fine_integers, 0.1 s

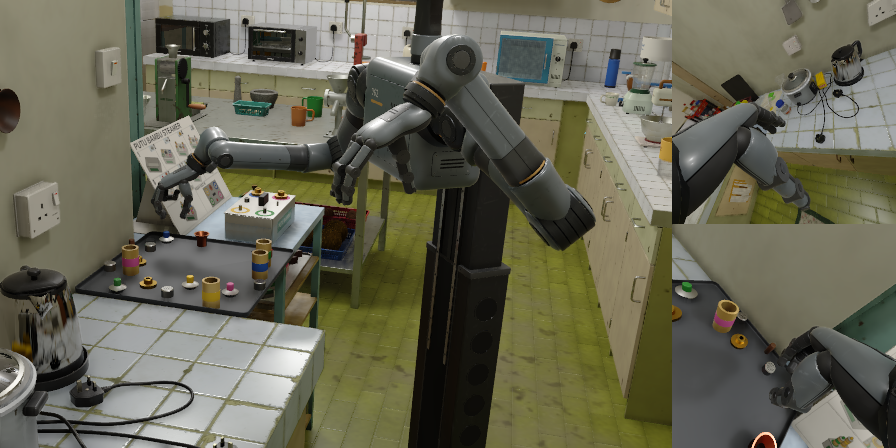R 504 -484 112, 3 -1 -100, 96 -28 4, 35, tips 17 21 123, 26 73 125, 6 72 124, -13 40 66. L 381 471 458, 0 0 -100, -100 0 0, 96, tips 17 13 122, 29 -106 123, 6 -107 125, -18 -107 121. Base. Camera 879 1476 791, -38 -87 -33, -92 38 5
50376,-48394,11237,24944,18621,343,3489,1675,2100,12328,2586,7250,12470,560,7227,12415,-1310,4015,6640,38116,47145,45765,-22210,22212,2,9600,1685,1264,12196,2906,-10598,12349,560,-10691,12459,-1799,-10702,12099,0,0,0

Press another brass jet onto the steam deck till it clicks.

54611,-45556,9927,24495,19132,462,3487,1673,2111,12329,2592,7260,12473,560,7234,12411,-1328,3989,6620,38099,47162,45754,-22215,22218,-5,9600,1685,1264,12196,2906,-10598,12349,560,-10691,12459,-1799,-10702,12099,0,-1,1
